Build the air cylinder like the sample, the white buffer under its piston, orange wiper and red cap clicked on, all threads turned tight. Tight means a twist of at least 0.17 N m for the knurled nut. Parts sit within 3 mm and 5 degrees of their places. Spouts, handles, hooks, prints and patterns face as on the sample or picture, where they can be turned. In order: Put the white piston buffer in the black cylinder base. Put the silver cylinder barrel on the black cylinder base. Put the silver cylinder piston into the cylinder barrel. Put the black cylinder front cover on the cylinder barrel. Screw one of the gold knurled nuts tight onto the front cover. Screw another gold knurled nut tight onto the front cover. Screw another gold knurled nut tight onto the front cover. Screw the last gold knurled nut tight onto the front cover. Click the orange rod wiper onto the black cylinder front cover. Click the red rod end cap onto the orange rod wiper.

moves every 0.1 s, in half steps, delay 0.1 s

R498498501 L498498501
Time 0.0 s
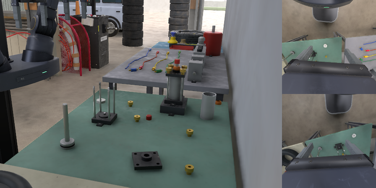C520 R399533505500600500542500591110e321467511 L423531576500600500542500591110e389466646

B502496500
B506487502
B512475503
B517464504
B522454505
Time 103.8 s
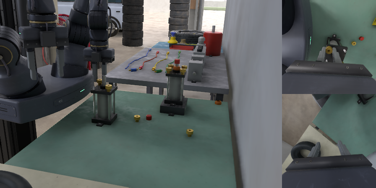C520 R436557425500600500584500554060e365469440 L458586512500600500596500472023e454466561

L499500503500620500500
L499500503500622500500
L499500503500624500500
L499500503500614500500e516506507
L498500501500600500500
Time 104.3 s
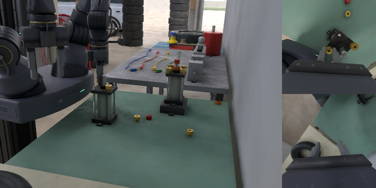C520 R436557425500600500584500554060e365469440 L458586512500600500506500400022e460469564

L497500502500564500500
hold
hold
hold
L499500503500550500500
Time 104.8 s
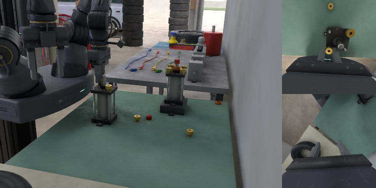C520 R436557425500600500584500554060e365469440 L458586512500600500471500404023e462470565

L499500503500590500510
L499500503500566500506
L497500504500528500500
hold
L500496500
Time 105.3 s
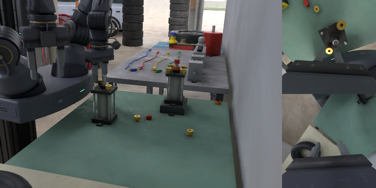C520 R436557425500600500584500554060e365469440 L458586512500600500433500426033e464471566

L503478501500498500500
L510462506500492500500
L541466516500468500500
L573480523500438500512
L590504518500412500500
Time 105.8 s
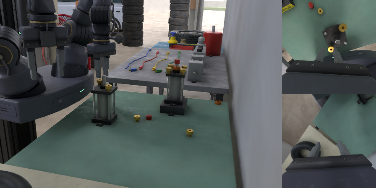C520 R436557425500600500584500554060e365469440 L462580513500600500441500419029e460470572

L593528507499396498500
L582554491500390500500
L569574475500386500500
L555586462502384499500
L544588457501392497500
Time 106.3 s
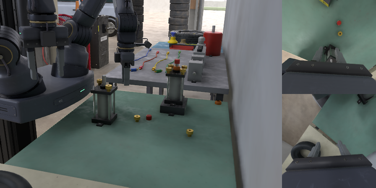C520 R436557425500600500584500554060e365469440 L485590513499600500531500405041e470474564

L539588455501408497500
L533582461499432498500
L524564473499462498500
L513542486499486498500
L503520494
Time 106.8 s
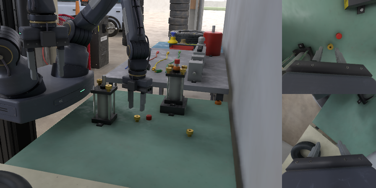C520 R436557425500600500584500554060e365469440 L495612503500600501587501451041e481486541

hold
hold
hold
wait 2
L499514503
L499528503
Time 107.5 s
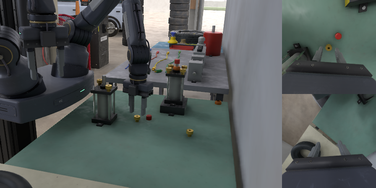C520 R436557425500600500584500554060e365469440 L496614502500600500587500451041e482488539

L499528503
L499518503
hold
L498502501
hold
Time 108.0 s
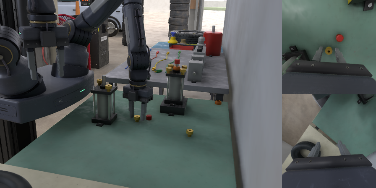C520 R436557425500600500584500554060e365469440 L496620502500600500587500451041e484492536

L498500501500500500460
hold
hold
hold
hold
hold
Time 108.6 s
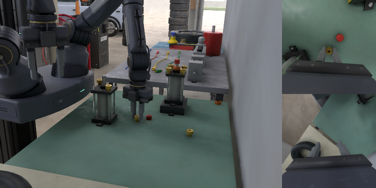C520 R436557425500600500584500554060e365469440 L496620502500600500587500451022e484492536

hold
hold
L498474501500482500500
L497452502500458500500
L495450503500426500500
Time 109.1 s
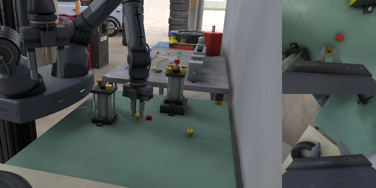C520 R436557425500600500584500554060e365469440 L496617502500600500592500460021e483490536

L495456503500398500500e453462490
L495460503500384500500e449466483
L493462504500386500500
L491464505500384500500
L489464504500384500500
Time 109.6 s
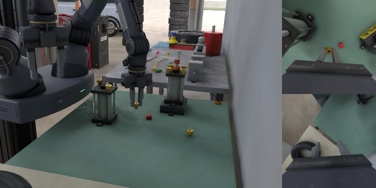C520 R436557425500600500584500554060e365469440 L494604503500600500578500563021e468479534

L487466505500384500500
L485466506500382500500
L484468504500386500500
L484466504500382500500
L482468508500384500500
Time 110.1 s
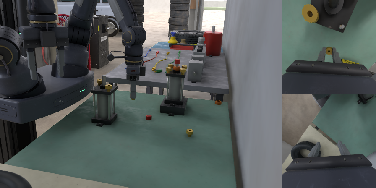C520 R436557425500600500584500554060e365469440 L491596503500600500491500600021e456474531

L480468509499382498500
L479470507499384498500
L479472507500384500500
L477472508500384500500e432502472
L474474507500384500500
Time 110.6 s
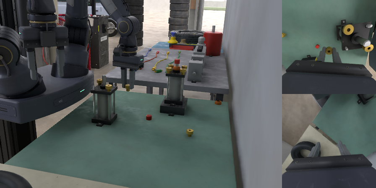C520 R436557425500600500584500554060e365469440 L485588505500600500407500537021e440471526

L474474507500384500500
L474472510500382500500
L467466511500386500500
L461464513500396500500
L461470513500430500500
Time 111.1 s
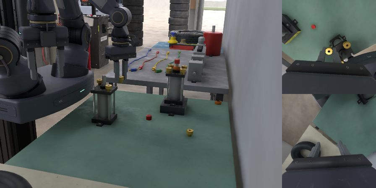C520 R436557425500600500584500554060e365469440 L478580507500600500424500435021e419473520

L467480511500468500500
L483490507
hold
L499500503
hold
